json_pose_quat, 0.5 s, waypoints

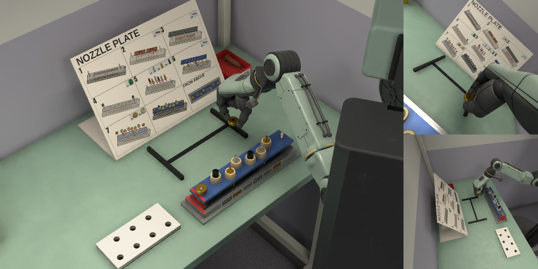R 459 400 96, 0 0 -100, 40 92 1, 10, tips 20 37 148, 21 78 150, 8 54 76, -13 52 67. Base. Camera -728 100 1235, 68 22 -70, 30 -96 -2
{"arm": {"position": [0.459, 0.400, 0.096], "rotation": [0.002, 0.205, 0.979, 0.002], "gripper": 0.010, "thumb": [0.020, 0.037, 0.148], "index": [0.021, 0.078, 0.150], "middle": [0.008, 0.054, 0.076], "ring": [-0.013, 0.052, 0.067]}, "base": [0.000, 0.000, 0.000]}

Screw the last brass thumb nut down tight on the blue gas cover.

{"arm": {"position": [0.459, 0.371, 0.128], "rotation": [0.000, 0.097, 0.995, 0.003], "gripper": 0.000, "thumb": [0.020, 0.046, 0.146], "index": [0.022, 0.068, 0.147], "middle": [0.008, 0.053, 0.077]}}
